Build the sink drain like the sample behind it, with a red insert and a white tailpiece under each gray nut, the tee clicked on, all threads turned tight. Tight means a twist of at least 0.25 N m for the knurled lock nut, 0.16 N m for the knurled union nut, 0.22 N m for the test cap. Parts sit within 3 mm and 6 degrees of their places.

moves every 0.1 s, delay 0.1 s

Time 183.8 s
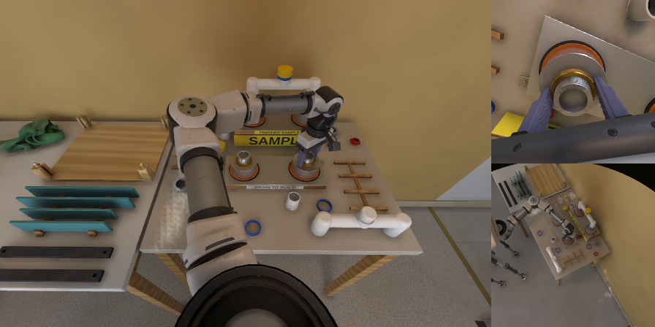C548 R553637374500600500407500464057e472567334

R500500500500563500500e498506500
R500500500500563500500e499504500
R500500500500564500500
R500500500500564500500e499504500
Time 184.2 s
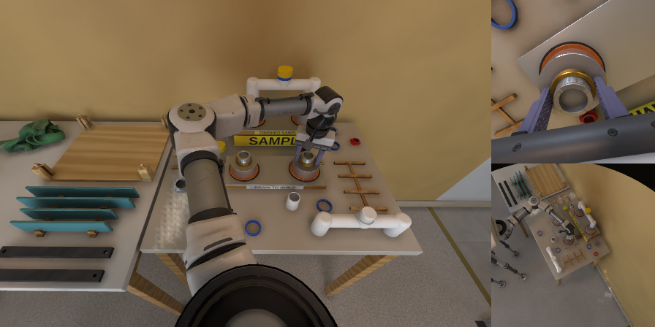C548 R553637374500600500409500540057e472569334

R500500500499564500500
R500500500499564500500e499504500
R500500500499563500500
R500500500499563500500e500502500
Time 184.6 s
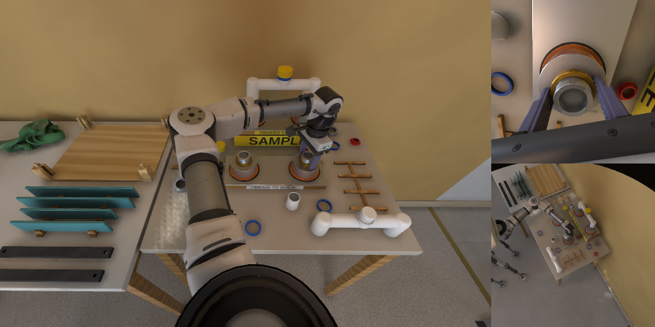C548 R553637374500600500475500597057e472571334

R500500500499564500500
R500500500499564500500e500502500
R500500500499564500500
R500500500499564501500e500502500
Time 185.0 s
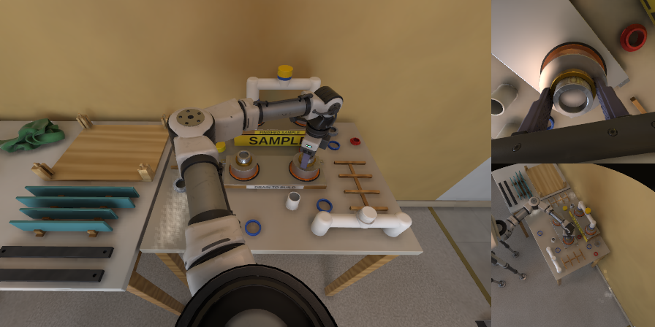C548 R553637374501600501569499573057e471572334

R500500500499563501500
R500500500499563501500e501500500
R499500500499564501500
R499500500500564501500e500501500
